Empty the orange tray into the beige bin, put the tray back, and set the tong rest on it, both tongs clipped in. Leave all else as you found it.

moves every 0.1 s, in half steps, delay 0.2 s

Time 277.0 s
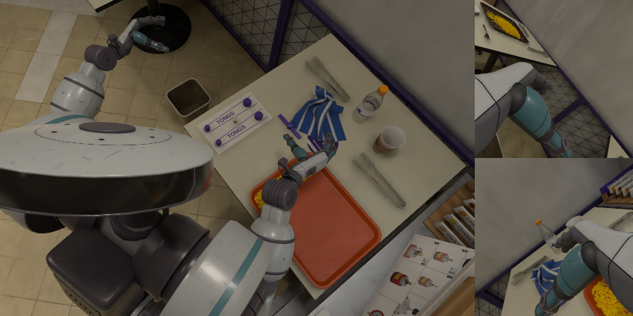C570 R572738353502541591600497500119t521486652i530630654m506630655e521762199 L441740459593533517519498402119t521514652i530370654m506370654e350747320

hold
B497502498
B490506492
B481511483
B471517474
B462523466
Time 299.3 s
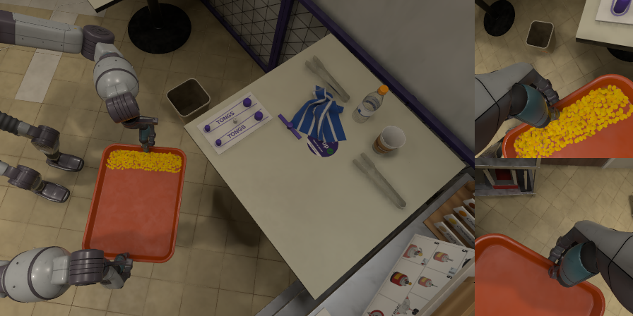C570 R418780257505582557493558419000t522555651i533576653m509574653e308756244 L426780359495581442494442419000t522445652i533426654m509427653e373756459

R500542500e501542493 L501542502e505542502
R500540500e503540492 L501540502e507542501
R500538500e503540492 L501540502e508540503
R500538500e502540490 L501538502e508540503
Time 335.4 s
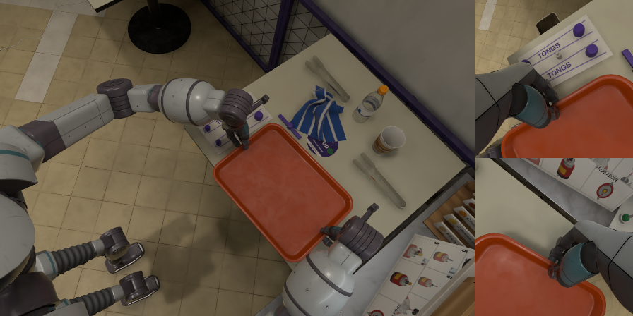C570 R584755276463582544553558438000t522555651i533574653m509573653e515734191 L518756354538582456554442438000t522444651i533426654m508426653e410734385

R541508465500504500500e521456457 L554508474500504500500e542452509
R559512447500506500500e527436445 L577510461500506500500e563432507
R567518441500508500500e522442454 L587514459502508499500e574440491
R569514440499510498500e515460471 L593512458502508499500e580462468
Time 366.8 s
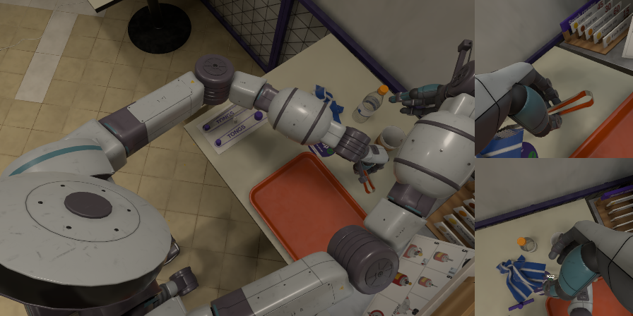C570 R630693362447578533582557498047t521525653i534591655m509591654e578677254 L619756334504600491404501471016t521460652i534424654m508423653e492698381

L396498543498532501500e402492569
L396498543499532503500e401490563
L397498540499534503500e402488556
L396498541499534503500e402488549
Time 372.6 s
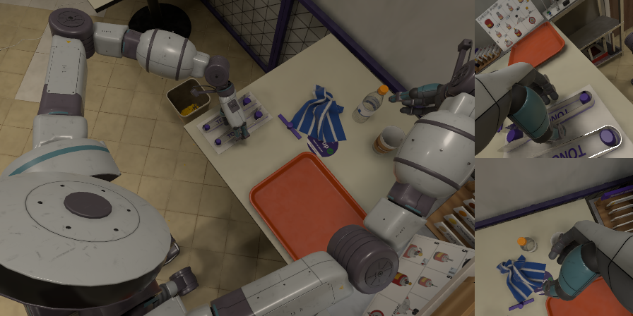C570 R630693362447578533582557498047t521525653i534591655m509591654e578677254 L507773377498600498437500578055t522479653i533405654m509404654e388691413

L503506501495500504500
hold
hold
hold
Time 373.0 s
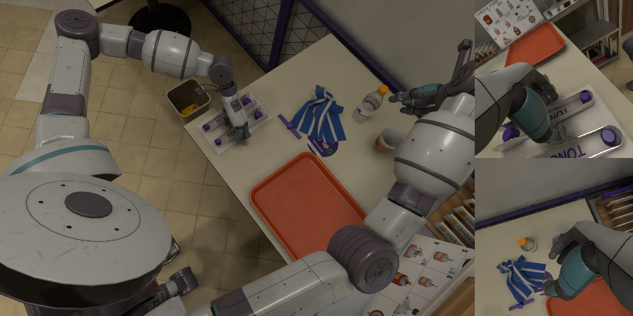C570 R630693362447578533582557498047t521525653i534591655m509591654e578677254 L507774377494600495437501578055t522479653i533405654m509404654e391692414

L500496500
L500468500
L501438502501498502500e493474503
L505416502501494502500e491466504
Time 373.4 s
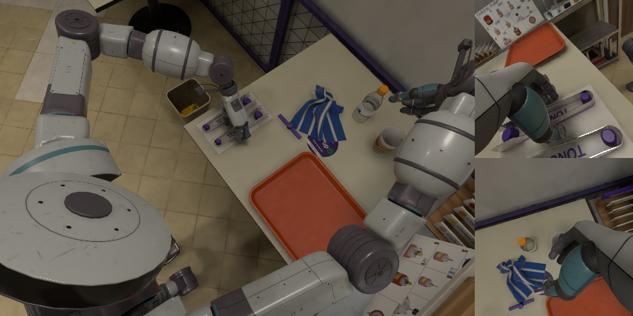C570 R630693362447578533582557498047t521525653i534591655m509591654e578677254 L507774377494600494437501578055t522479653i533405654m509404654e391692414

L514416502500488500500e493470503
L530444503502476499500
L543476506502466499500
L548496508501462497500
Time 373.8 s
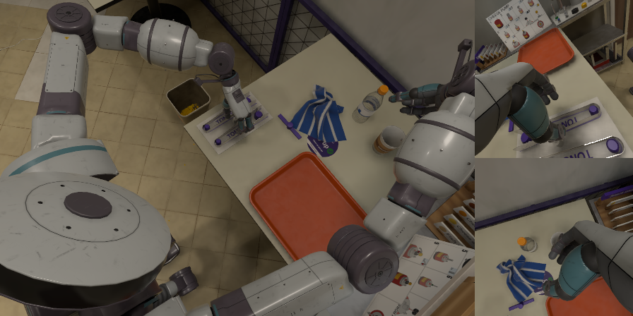C570 R630693362447578533582557498047t521525653i534591655m509591654e578677254 L509757378494600494432500574055t522479653i533405654m509404654e389687414

L551502509501460497500
L550504507501460497500
L549502505502460499500
L547502506504460498500
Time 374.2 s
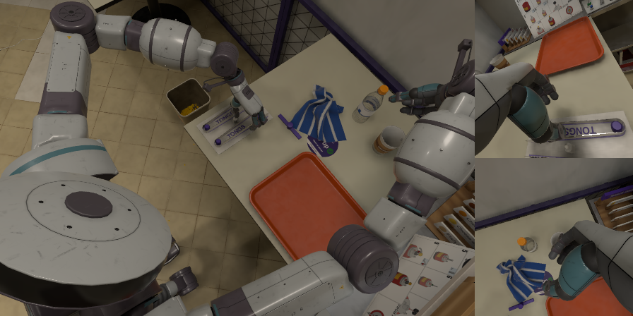C570 R630693362447578533582557498047t521525653i534591655m509591654e578677254 L520756379496600494415500552055t522479653i533405654m509404654e391686415

L550504507503462496500
L550504507503462496500
L550502507504460498500e535502503
L550502507504460498500
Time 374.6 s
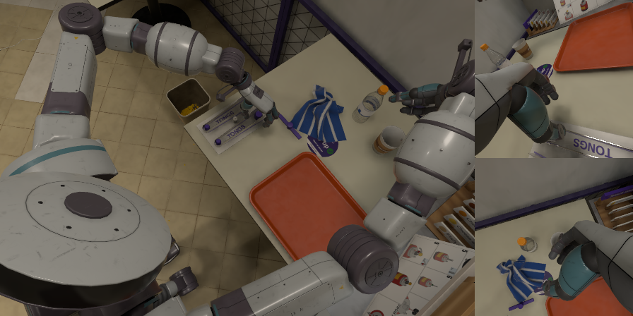C570 R630693362447578533582557498047t521525653i534591655m509591654e578677254 L530757381499600494403500526055t522479653i533405654m509404654e396687415

L550502507504460498500
L549504505502460499500
L550504507504460500500
L550504507504460500500
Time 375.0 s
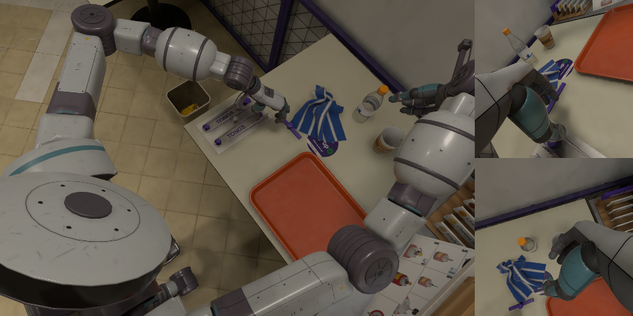C570 R630693362447578533582557498047t521525653i534591655m509591654e578677254 L540757383500600496400500497055t522479653i533405654m509404654e404689416

L552502506504460500500
L550502507504460500500e564516494
L550504507503460501500e567514492
L550504507503462501500
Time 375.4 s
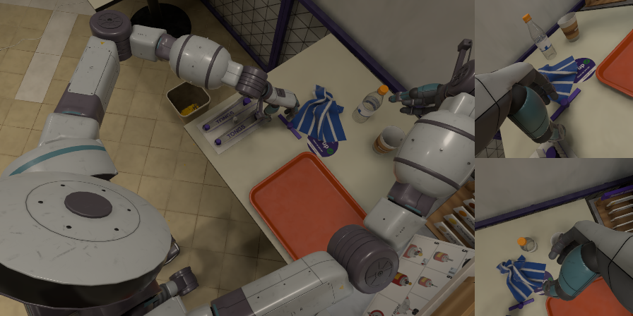C570 R630693362447578533582557498047t521525653i534591655m509591654e578677254 L551757384501600497405500469055t522479653i533405654m509404654e415693415

L549504505503462501500
L542504504503466501500
L533502504504474503500
L519500502503486501500
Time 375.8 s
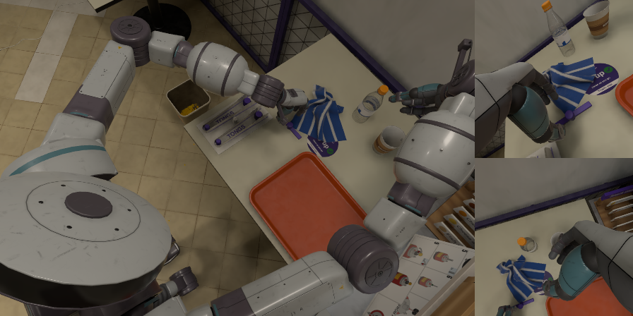C570 R630693362447578533582557498047t521525653i534591655m509591654e578677254 L561758386501600498417500444054t522479653i533405654m509404654e429696413

hold
hold
hold
L498526496
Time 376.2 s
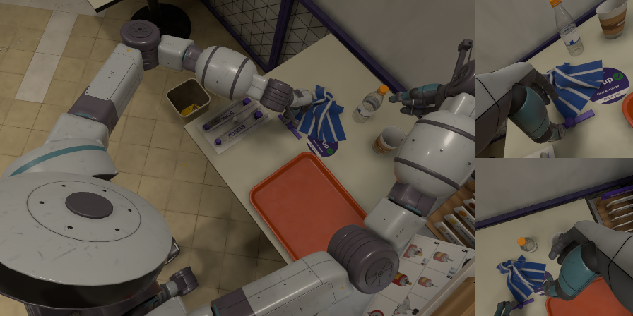C570 R630693362447578533582557498047t521525653i534591655m509591654e578677254 L565758386500600499423500437054t522479653i533405654m509404654e436698411

L499552494503498501500e504518494
L498564492e507522492
L499556494e505522493
L498548496e501522493
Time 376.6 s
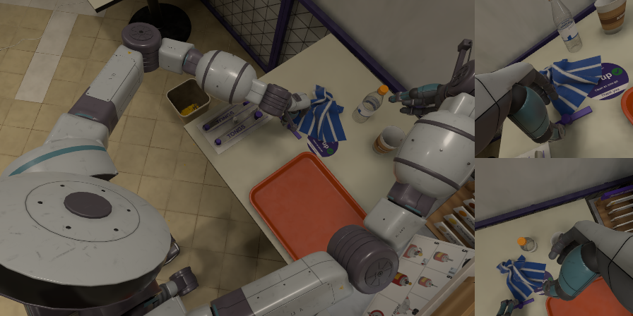C570 R630693362447578533582557498047t521525653i534591655m509591654e578677254 L564764386500600501423500436054t522479653i533405654m509404654e436700411

L499540498e504516494
L499532498
L499530498
L500516500
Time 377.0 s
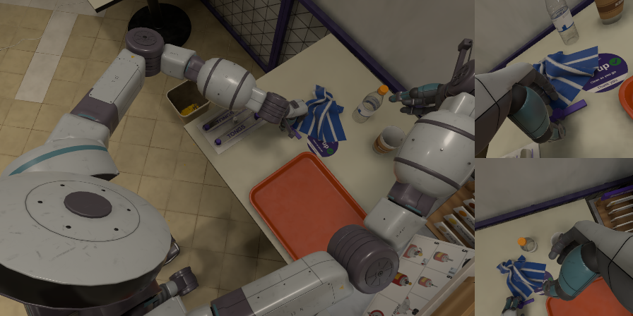C570 R630693362447578533582557498047t521525653i534591655m509591654e578677254 L564774385500600501423500436054t522479653i533405654m509404654e437704409

L500508500
hold
hold
L501498502t500499500i500501500m500501500
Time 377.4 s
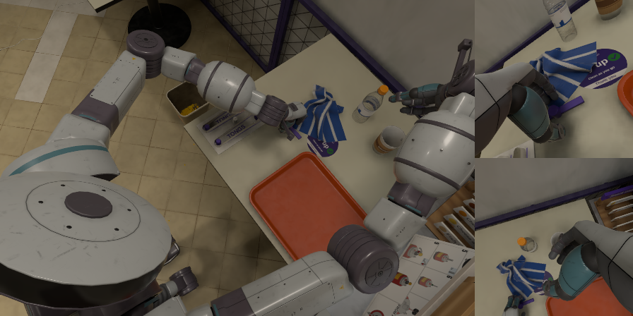C570 R630693362447578533582557498047t521525653i534591655m509591654e578677254 L564777385500600501423501436054t522479653i533405654m509404654e437706409

L504500503t500496500i500504500m500504500
Lm500504500
Lt500495500i500504501m500504501
Lt500496500i500504501m500504501
Lt500496500i500504500m500505500
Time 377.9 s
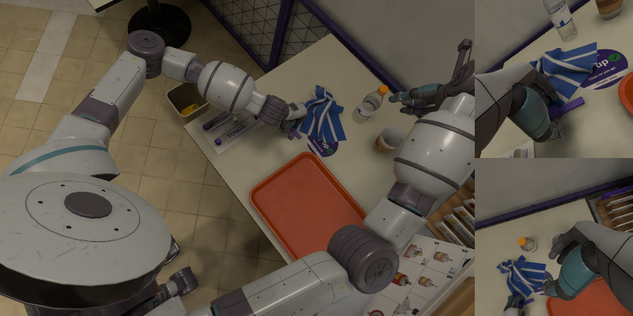C570 R630693362447578533582557498047t521525653i534591655m509591654e578677254 L564777385500600501423501436049t522477653i533408654m509407654e437706409

Lt500496500i500506500m500506500
Lt499496500i500506500m500506500
Lt499496500i500505500m500505500
Lt500495500i500506500m500506500
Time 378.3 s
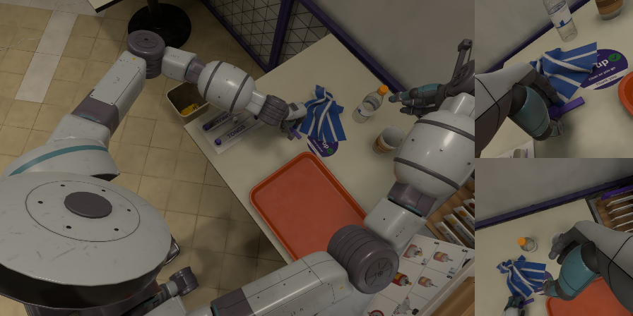C570 R630693362447578533582557498047t521525653i534591655m509591654e578677254 L564777385500600501423501436039t522472653i533413655m509413655e437706409

Lt500495500i500506500m500506500
Lt500495500i500506500m500506500
Lt500495500i500506500m500506500
L500498500t500495500i500506500m500506500
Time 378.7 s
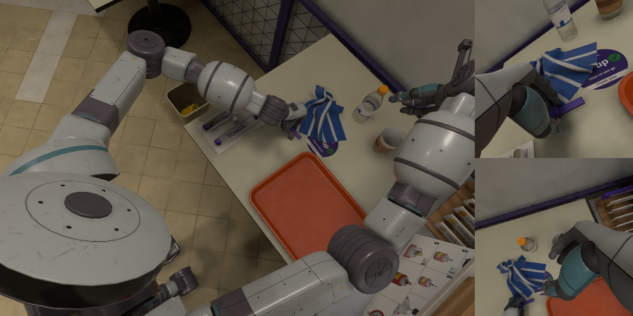C570 R630693362447578533582557498047t521525653i534591655m509591654e578677254 L564777385500600501423501436027t521467654i533420655m509420655e437706409

L500486500t500495500i500506500m500506500
L500472500t500498499i500502499m500502499
L500458500t501488497i499506498m500506497
L500448500t502477493i498511496m499510495
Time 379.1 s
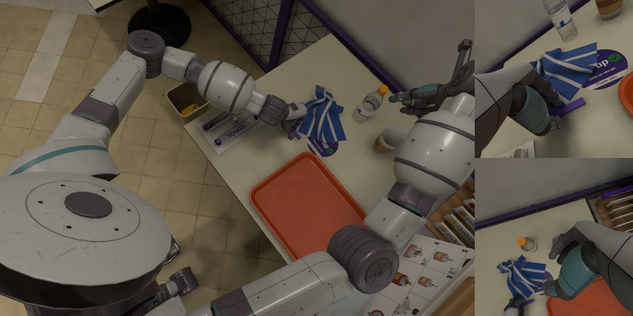C570 R630693362447578533582557498047t521525653i534591655m509591654e578677254 L564776385500600501423501436017t521463654i534426656m509426656e437706409

L500436500t503470489i498515494m499514493e502468508
L500430500e504462509
L500440500t503472490i497515494m499514493
L499456498
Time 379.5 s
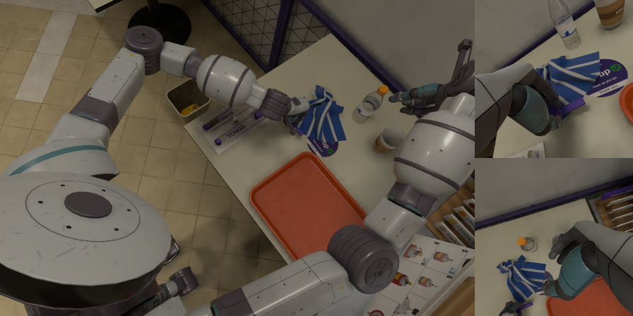C570 R630693362447578533582557498047t521525653i534591655m509591654e578677254 L564766385500600501423501436014t522461653i534427655m509427655e437701410

L500476500
hold
L500500500
hold
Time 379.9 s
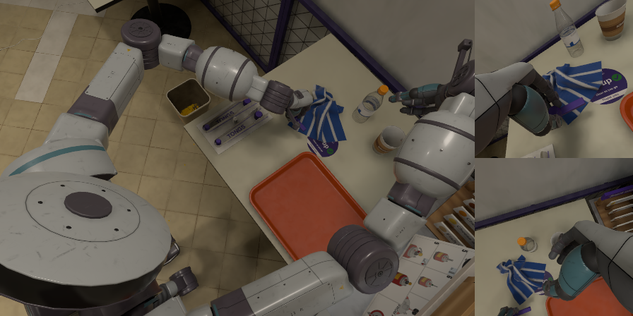C570 R630693362447578533582557498047t521525653i534591655m509591654e578677254 L564756385500600501423501436013t522461653i534427655m509427654e437697411

L496500500
L470498503
L437498508
L409498510
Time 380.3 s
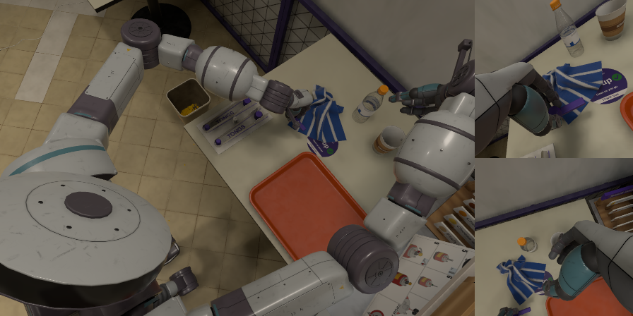C570 R630693362447578533582557498047t521525653i534591655m509591654e578677254 L564756385500600501423501436013t522461653i533427655m509427654e437697411

L396496510e401482516
L392496510e395478512
L392498510e393478507
L392500512e393474503
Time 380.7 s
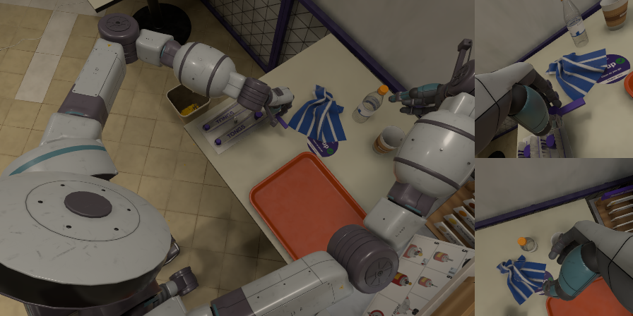C570 R630693362447578533582557498047t521525653i534591655m509591654e578677254 L545755387501600501423501436013t522461653i533427655m509427654e421695414

L392498512e390472497
L391496512e389468491
L396500510e394468487
L426518507e430478487
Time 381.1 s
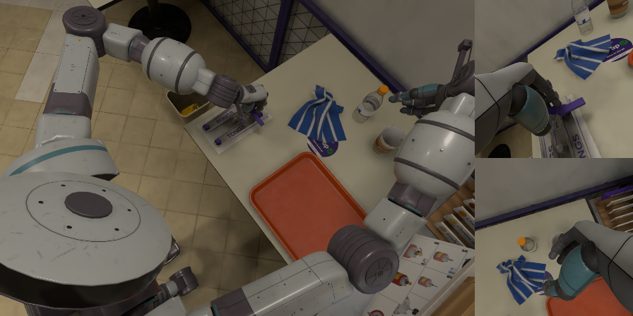C570 R630693362447578533582557498047t521525653i534591655m509591654e578677254 L522755389501600501423501436013t522461653i533427655m509427654e398690415

L460534504e463496491
L486530502
hold
hold
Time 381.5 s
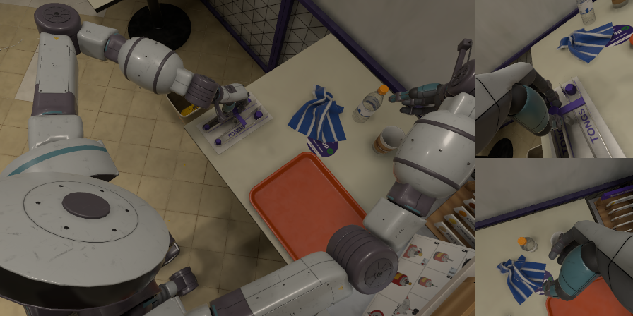C570 R630693362447578533582557498047t521525653i534591655m509591654e578677254 L508759390500600501423501436013t522461653i533427655m509427654e381686413

hold
hold
hold
L504512498500498500500
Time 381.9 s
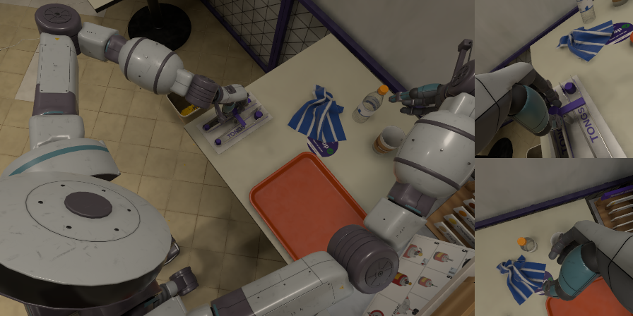C570 R630693362447578533582557498047t521525653i534591655m509591654e578677254 L508759390500600501423501436013t522461653i533427655m509427654e381686412

L505524496
L502528495
L501522497
L502518499
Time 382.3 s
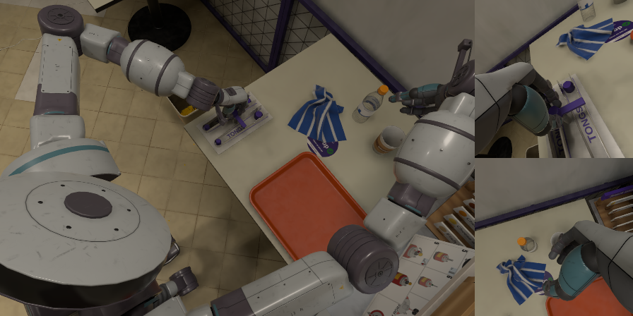C570 R630693362447578533582557498047t521525653i534591655m509591654e578677254 L509763389500600501424500435013t522461653i533427655m509427654e382687413

L502514499
L500514500
L500512500
hold
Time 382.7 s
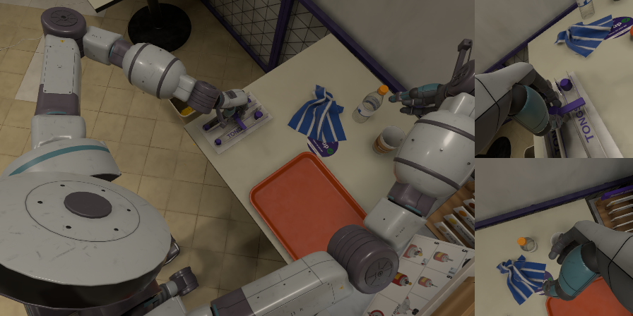C570 R630693362447578533582557498047t521525653i534591655m509591654e578677254 L509766389500600501424501435013t522461653i533427655m509427654e383689413

L497504499
hold
hold
hold
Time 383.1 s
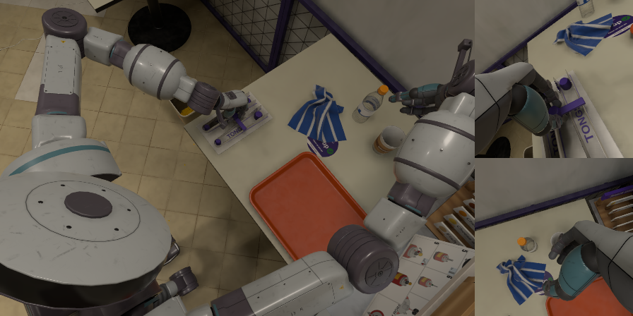C570 R630693362447578533582557498047t521525653i534591655m509591654e578677254 L509767389500600501424501435013t522461653i533427655m509427654e383690412

L500506500t504468487i497518493m499517492
L500512500t505461483i497521491m498520490
L500514500t505460483
L500512500i495522491
L500514500i494520492m500521489
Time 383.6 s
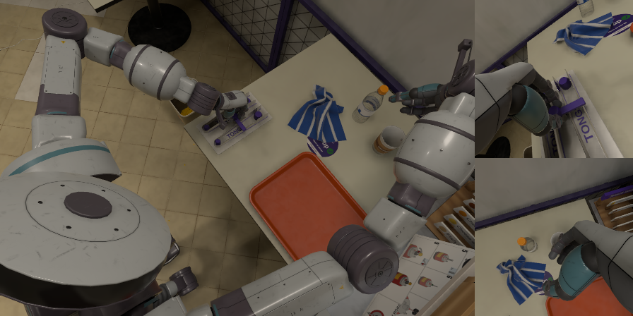C570 R630693362447578533582557498047t521525653i534591655m509591654e578677254 L509769389500600501424501435013t522460653i534427655m509427655e383690412

L500518500
L500524500
L499528498t505460482m495520490
L498530496
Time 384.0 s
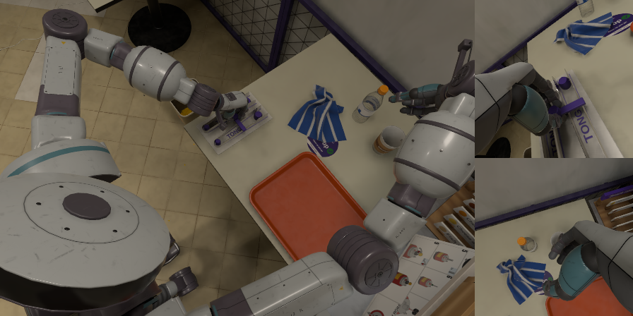C570 R630693362447578533582557498047t521525653i534591655m509591654e578677254 L509769390501600502424502435013t522460653i534427655m512426655e383691412

L499532498
hold
hold
hold
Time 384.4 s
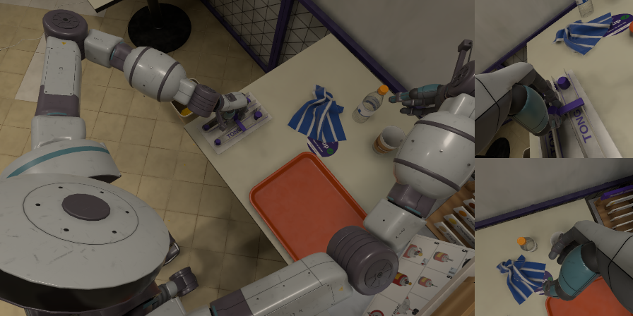C570 R630693362447578533582557498047t521525653i534591655m509591654e578677254 L509770389501600502424502436011t519459652i533427655m507427654e383691412

L497514504t507464484i498519492m501518491
L497500504t506466486i498518493m501517492
L499488503t506468487
L499476503t505469488i496516494m500517492e501484502
L500468500t504473490i496514495m500515493
